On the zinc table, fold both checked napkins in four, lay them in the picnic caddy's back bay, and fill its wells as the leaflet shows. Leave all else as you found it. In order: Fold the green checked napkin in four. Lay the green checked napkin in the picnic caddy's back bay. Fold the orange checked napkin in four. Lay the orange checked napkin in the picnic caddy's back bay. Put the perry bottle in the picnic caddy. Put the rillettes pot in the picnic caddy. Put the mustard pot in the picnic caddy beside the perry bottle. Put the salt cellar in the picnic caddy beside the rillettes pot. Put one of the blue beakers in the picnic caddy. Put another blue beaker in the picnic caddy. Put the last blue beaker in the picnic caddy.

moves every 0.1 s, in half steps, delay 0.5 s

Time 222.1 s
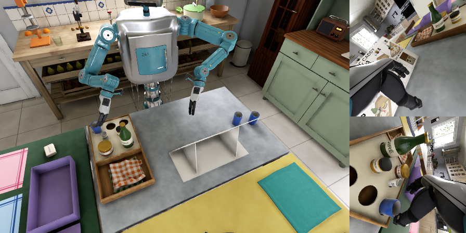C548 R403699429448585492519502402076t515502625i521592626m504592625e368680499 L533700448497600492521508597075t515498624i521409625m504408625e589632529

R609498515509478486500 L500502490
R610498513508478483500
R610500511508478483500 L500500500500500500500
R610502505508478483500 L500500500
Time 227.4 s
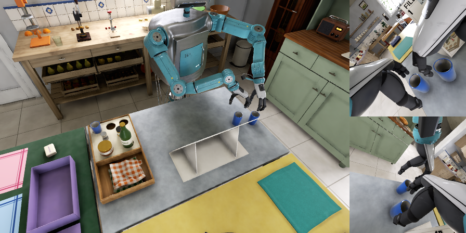C548 R606701462500600500597500476076t515502625i521592626m504592625e514675467 L633701461500600500472500596076t515499624i521408625m504407625e638631554

R500548500t500496500i500502500 L502548500t500503500i500498500m500501500
R500542500 L500542500
R500526500 L500524500
L500508500
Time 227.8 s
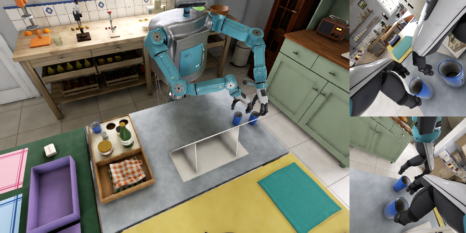C548 R608708452500600500597500476067t515506625i521588626m504589625e515673466 L635707453500600500472500596068t515494625i521412626m504410625e633637545

hold
hold
hold
hold
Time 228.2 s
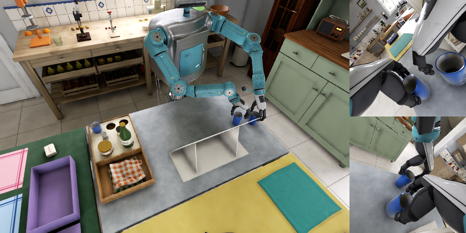C548 R608717452500600500597500476067t515506625i521588626m504588625e514675468 L635717453500600500472500596067t515494625i521412626m504412625e630642543

hold
R498500500 L498500500
hold
hold
hold
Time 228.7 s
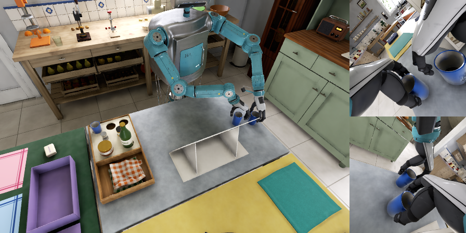C548 R609717452500600500597500476068t515505625i521588626m504588625e514675468 L635717453500600500472500596068t515494625i521412626m504412625e630642543

Rt500502500i500498500m500497500 Lt500499500i500501500m500503500
Rt500504500i500496500m500495500 Lt500497500i500504500m500505500
Ri500496500m500495500 Lm500505500
Rt500503500i500496500m500495500 Lt500497500i500504500m500505500
Rt500503500i500495500m500495500 Lt500497500i500504500m500505500
Rt500503500i500495500m500495500 Lt500497500i500504500m500505500
Rt500504500i500495500m500495500 Lt500497500i500505500m500505500
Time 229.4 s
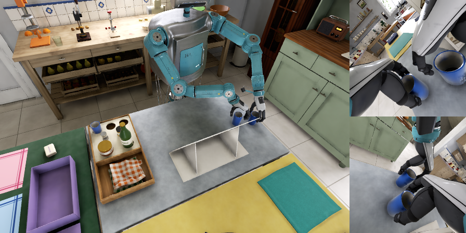C548 R608717452500600500597500476066t515506625i521587626m504587625e514675468 L635717453500600500472500596066t515494625i521412626m504413625e630642543

Rt500504500i500495500m500495500 Lt500497500i500505500m500505500
Rt500504500i500495500m500495500 Lt500496500i500505500m500505500
Rt500499500i500498500m500495500 Lt500496500i500506500m500506500
Rt500506499i500497499m500499499 Lt500501500i500506500m500500499
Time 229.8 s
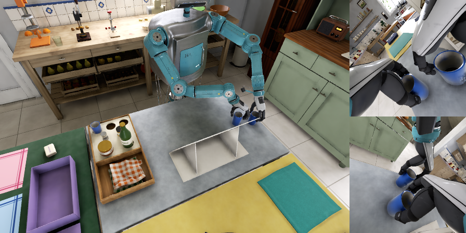C548 R608717452500600500597500476056t515510625i521581626m504581625e514675468 L635717453500600500472500596057t515490625i521418626m504420626e630642543

Rt501517497i500491498m500497498 Lt500490499i500506499m500503499
Rt502528495i500485497m500494498 Lt501478497i500511498m500506498
Rt502528495i500483497m500491498 Lt502469494i499516496m500509498
Rt502528494i499481496m501489498 Lt502471494
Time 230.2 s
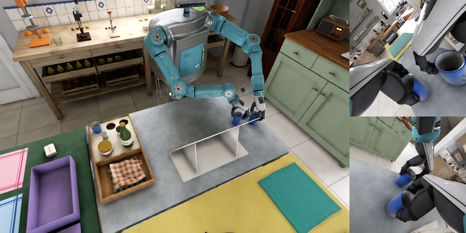C548 R608717452500600500597500476049t515513625i521577626m504576625e514675468 L635717453500600500472500596050t515488625i521423626m504424626e630642543

Rt501527494 Lt502470493i499519495m501512497
Rm501488497
hold
hold
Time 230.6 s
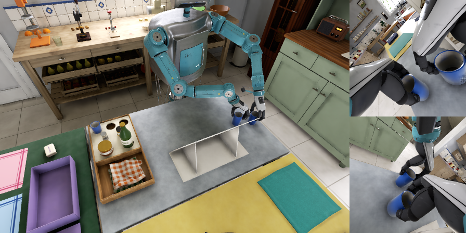C548 R608717452500600500597500476045t516516624i521576625m504576625e514675468 L635717453500600500472500596046t515487625i522425626m504426625e630642543

R500480500 L500478500
R498458500 L498458501e513470507
R487436501 L491438510e521456517
R473428502500502500500 L482432525
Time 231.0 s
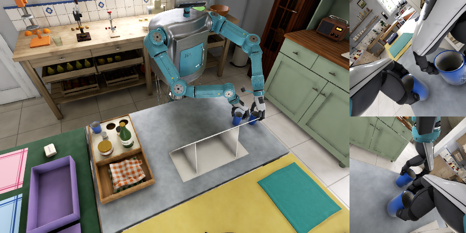C548 R608717452500600500597500476044t516515624i521575625m504575625e514675468 L635717453500600500472500596045t515486625i522426626m504426625e630642543

R450434505500506500500 L468444548
R430452508500508500500e445506464 L453464567
R420466510502510500500e435508462 L445478576
R416470509501510502500 L443484577
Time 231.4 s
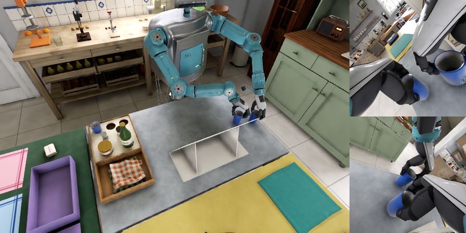C548 R608713452500600500597500476044t515515624i521575625m504575625e514674467 L635713453500600500472500596045t515486625i522426625m504426625e632639544

R416472509501510502500 L444486579
R418470509500510502500 L444484579e515492551
R420472510500510502500 L445486577e512492546
R424474509501510502500 L449488570e508494537
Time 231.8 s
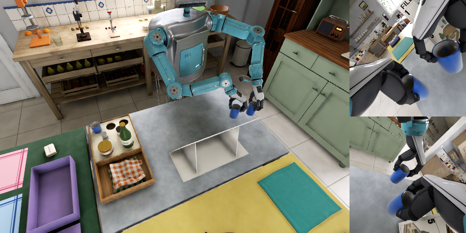C548 R599700453501600499596499472044t515515624i521575625m504575625e506675462 L629702462500600500472500596045t515486625i522426625m504426625e638632553

R441480507502508500500 L460492556
R458486505 L472494541
R477494501501502502500 L485498521
L494500507
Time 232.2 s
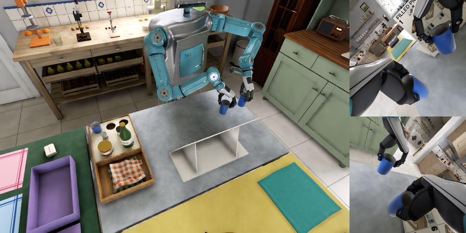C548 R579693455500600499594499465044t515515624i521575625m504575625e490678458 L615698480501600499472501596045t515486625i522426625m504426625e643630568

hold
hold
hold
B499497497
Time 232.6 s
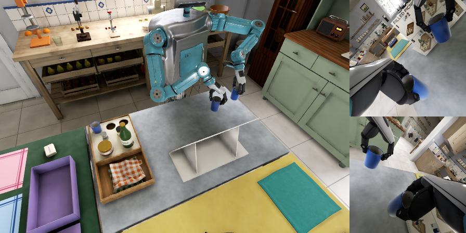C548 R569689456501600500592499460044t515515624i521575625m504575625e484679457 L608696491500600499472501596045t515486625i522426625m504426625e644630572

B497491489
B494481477
B491471464
B488462453
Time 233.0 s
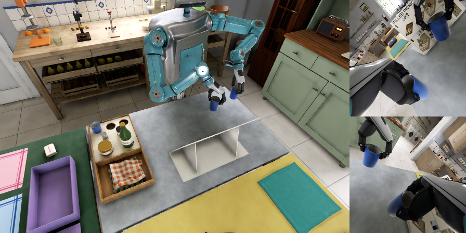C548 R568689456500600500592500460044t515515624i521575625m504575625e484678457 L608696492500600500472500596045t515486625i522426625m504426625e644630573

B486455444
L498498500500498500500 B483450437
B481445431
B480442427
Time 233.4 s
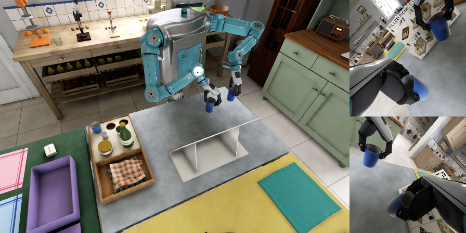C548 R558689452499600500590501456044t515515624i521575625m504575625e477678457 L599696485500600500477500597045t515486625i522426625m504426625e640630567

B479441425
B479441425
B480443428
B482447433
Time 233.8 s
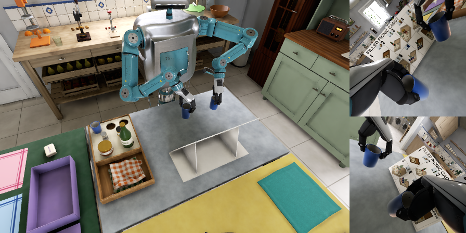C548 R517689438500600500580501440044t515515624i521575625m504575625e442678458 L564696463500600500494500600045t515486625i522426625m504426625e621630539

B484452439
B486459447
B489467458
B492475469
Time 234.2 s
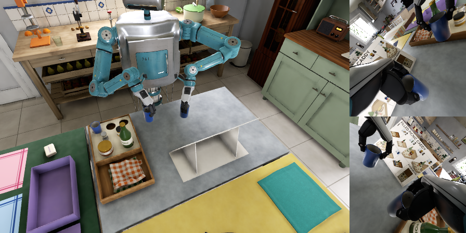C548 R457689433500600500562500422044t515515624i521575625m504575625e384678473 L509696445500600500520500598045t515486625i522426625m504426625e579630500

B496484480
hold
hold
hold
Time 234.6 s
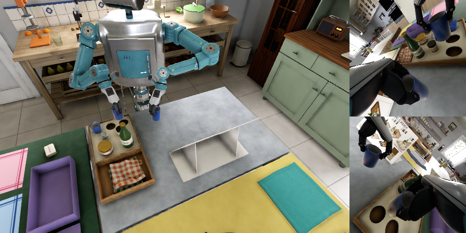C548 R418689437500600500549500413044t515515624i521575625m504575625e353678489 L472696441500600500536500593045t515486625i522426625m504426625e550630483

hold
hold
hold
hold
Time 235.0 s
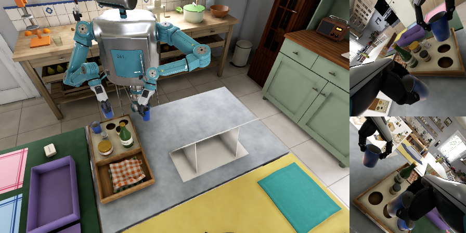C548 R410689439500600500545500411044t515515624i521575625m504575625e347678493 L464696441500600500539500592045t515486625i522426625m504426625e543630480

R498516491500502500500
R493534484
R492548482500502500500
R492556484
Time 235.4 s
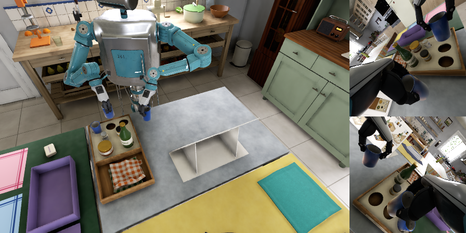C548 R411689439500600500545500411044t515515624i521575625m504575625e347678493 L464696441500600500539500592045t515486625i522426625m504426625e544630480

R494552488498502500500
R497540495
R500522498
R500508500
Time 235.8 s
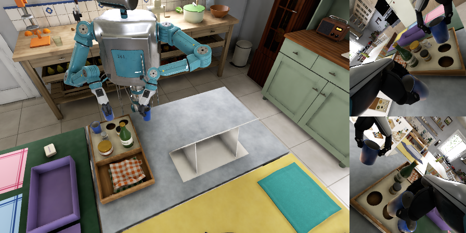C548 R410694437500600501545501410044t515515624i521575625m504575625e347679494 L464696441500600500539500592045t515486625i522426625m504426625e544630480

hold
hold
hold
hold
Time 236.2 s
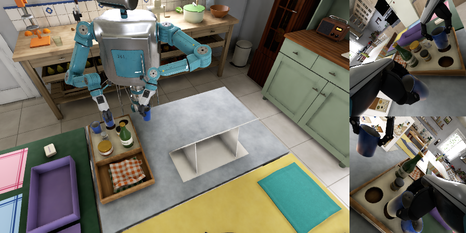C548 R409704435500600500544500410044t515515624i521575625m504575625e346682499 L464696441500600500539500592045t515486625i522426625m504426625e544630480

R502498500
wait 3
R498510500
R496520499 Lt503471493
R496524501
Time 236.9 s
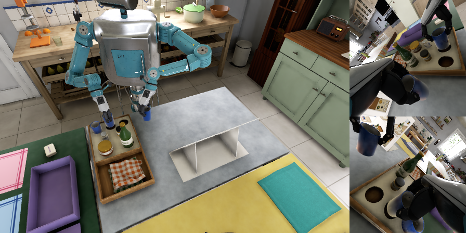C548 R409704435500600500544500410044t515515624i521575625m504575625e346682499 L464696441500600500539500592045t515486625i522426625m504426625e544630480

R498522501
R500524500
R500528500
R500530500
R500530500
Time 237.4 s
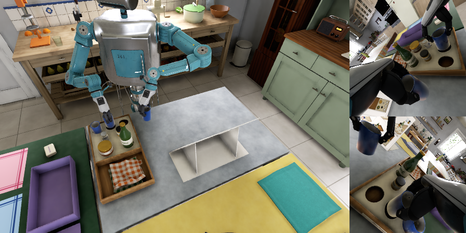C548 R409706435500600500544500410044t515515624i521575625m504575625e345682500 L464696441500600500539500592045t516486625i522426625m504426625e544630480

R500518500
hold
R500500500
hold
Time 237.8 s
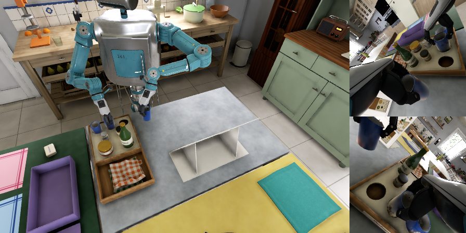C548 R409711435500600500544500410044t515515624i521575625m504575625e345683502 L464696441500600500539500592045t517486624i522426625m504427625e544630480

hold
Rt501514498i499491499m500494499 Lt500471493m501512496
Rt501500500i500499500m500499500
Rt500499500i500501500m500501500
Rt500499500i500501500m500502500
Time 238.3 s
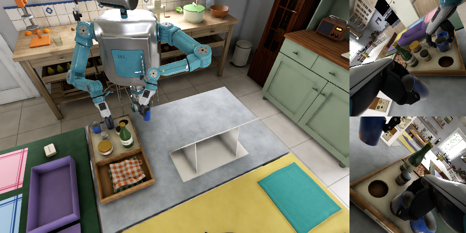C548 R409715435500600500544500410044t515515624i521575625m504575625e345684503 L464696441500600500539500592045t517486624i522426625m504427625e544630480

Rt499499500i500502500m500503500
Rt500498500i500503500m500503500
Rt499493500i500509500m500508500
Rt499492500i500510500m500510500
Rt500495500
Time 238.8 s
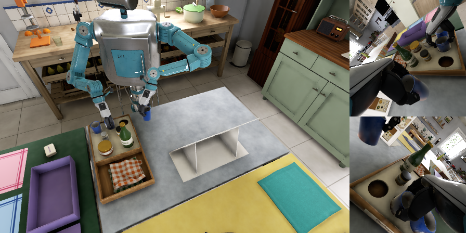C548 R409715435500600500544500410049t516513625i521577626m504577626e345684503 L464696441500600500539500592045t516486624i522426625m505427625e544630480

hold
hold
hold
R500480500 L481500502
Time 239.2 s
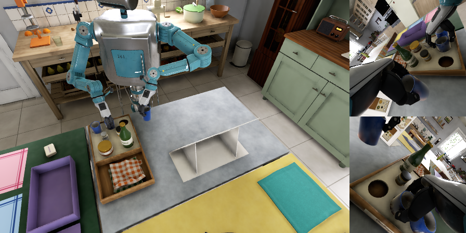C548 R409715435500600500544500410062t515507625i521585626m504584626e345684503 L464696441500600500539500592045t516486624i522426625m505427625e544630480

R500456500 L464500504500502500500
R492434498500502500500 L454500506
R480426497502504500500 L452500505
R455436491502510500500 L450500505500502500500
R429454486500514500500 L446500504
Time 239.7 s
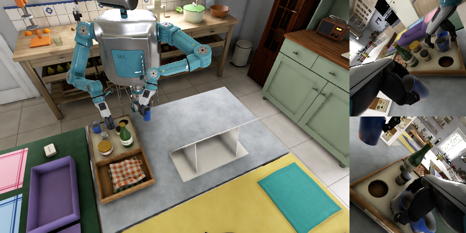C548 R409715435500600500544500410068t515505625i521588626m504588626e345684503 L464696441500600500539500592045t516486624i522426625m505427625e544630480

R411470483500518500500 L441502505e448504469
R404480482500518500500 L437504504e441504470
R404486482500518500500 L434504503e437508471
R404486480500520500500 L428506502e432514474
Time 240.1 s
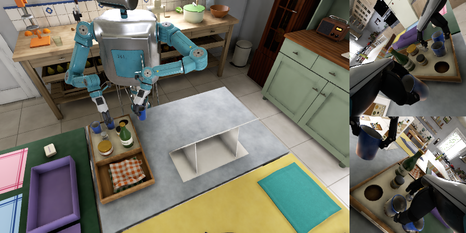C548 R406701434500600500542500409068t516505625i521588626m504588626e343680498 L454696442500600500540500592045t516486624i522426625m505427625e535633474

R408486482501520502500 L428510502e429516477
R413486484500518502500 L434514501e436514483
R431490486500514500500 L454524502
R451492491500510500500 L477532501
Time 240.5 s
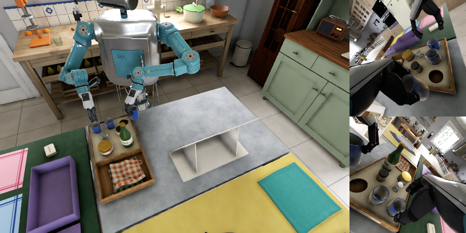C548 R387695430500600500530500405068t516505625i521588626m504588626e333676502 L442697442500600500541500591045t516486624i522426625m505427625e522634467

R475494494 L494526501
R492498498 Lt502470494
hold
hold
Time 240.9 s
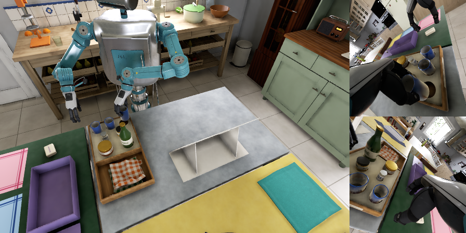C548 R368692427500600500516500401068t516505625i521588626m504588626e325672505 L427700443500600500541500591045t516486624i522426625m505427625e509638464

hold
hold
R502502500 L502498499
hold
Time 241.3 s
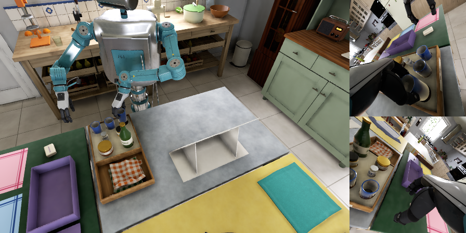C548 R364691426500600500513500401068t516505625i521588626m504588626e324671506 L426704443500600500541500591045t516487624i522426625m505427625e508640464

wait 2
L500510500
L500520498
L500524498
L500522498
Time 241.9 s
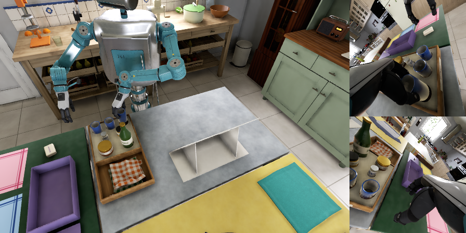C548 R364691426500600500513500401068t516505625i521588626m504588626e324671506 L426704443500600500541500591045t516487624i522426625m505427625e509640464

L500526500
L500528500
L500530500
L500528500
L500518502
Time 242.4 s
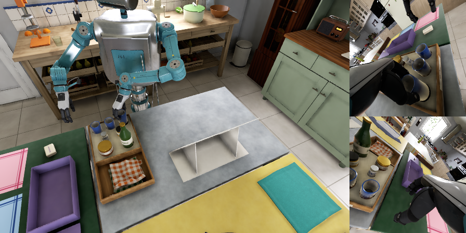C548 R364691426500600500513500401068t516505625i521588626m504588626e324671506 L426707442500600500541500591045t516487624i522426625m505427625e508642464

hold
hold
hold
Lt501484498i499509498m500506498
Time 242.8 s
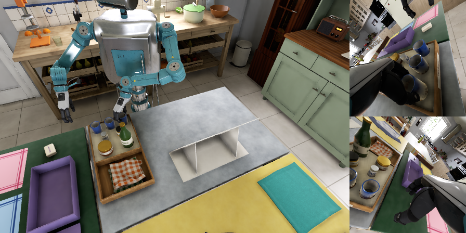C548 R364691426500600500513500401068t516505625i521588626m504588626e324671506 L426713442500600500541500591045t516487624i522426625m505427625e508646466

Lt500499500i500501500m500501500
Lt500501500i500499500m500499500
Lt500501500i500498500m500498500
Lt500501500i500498500m500498500
Lt500502500i500497500m500497500
Lt500506500i500492500m500491500
Lt500507500i500489500m500488500
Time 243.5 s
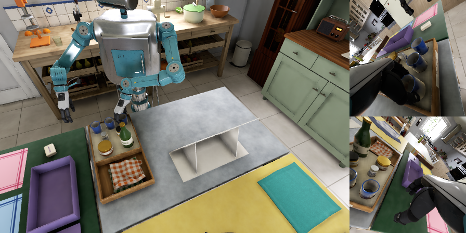C548 R364691426500600500513500401068t516505625i521588626m504588626e324671506 L426715443500600500541500591048t516489625i522425625m504426625e508647466

Lt499504500
Lt499500500i499496500
hold
hold
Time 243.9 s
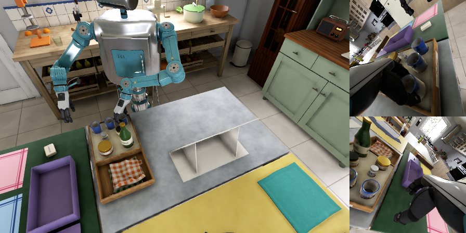C548 R364691426500600500513500401068t516505625i521588626m504588626e324671506 L426715443500600500541500591053t516491625i522422625m504423625e508647466

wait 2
L500478500e501480494
L502454500
L513432499
L529424501
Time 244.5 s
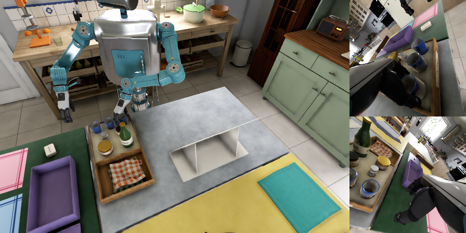C548 R364691426500600500513500401068t516505625i521588626m504588626e324671506 L426715443500600500541500591067t515494625i521412626m504412625e508647466

L558436499e560454506
L582458501e582460519
L597470500e595468533
L600476501e597472543
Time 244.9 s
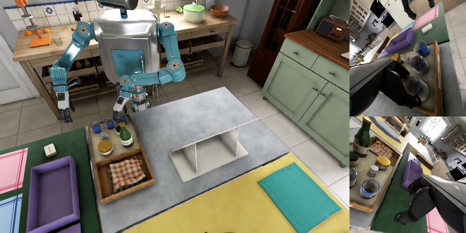C548 R364691426500600500513500401068t516505625i521588626m504588626e324671506 L427707443500600500541500591067t515494625i521412626m504412625e509642465

L598480502e593474551
L592480501e584476555
L574484501e565480548
L553490500
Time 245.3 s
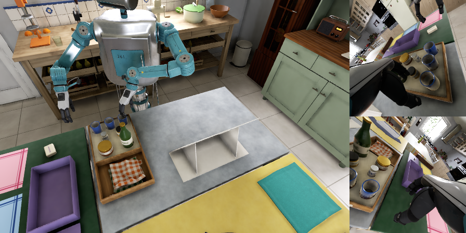C548 R364691426500600500514500401068t516505625i521588626m504588626e324671506 L443696442500600500541500591067t515494625i521412626m504412625e525633468

L527496500
L508498500
hold
L500500500
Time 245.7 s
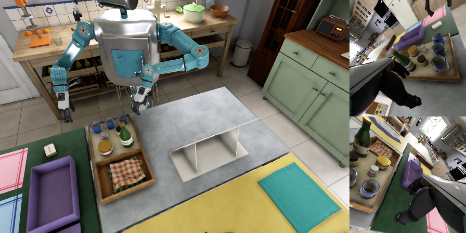C548 R364691426500600500514500401068t516505625i521588626m504588626e324671506 L462692443500600500541500591067t515494625i521412626m504412625e543629479

hold
hold
hold
hold
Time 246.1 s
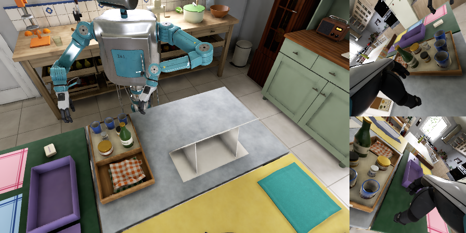C548 R364691426500600500513500401068t516505625i521588626m504588626e324671506 L465691443500600500541500591067t515494625i521412626m504412625e546628482

hold
hold
hold
hold
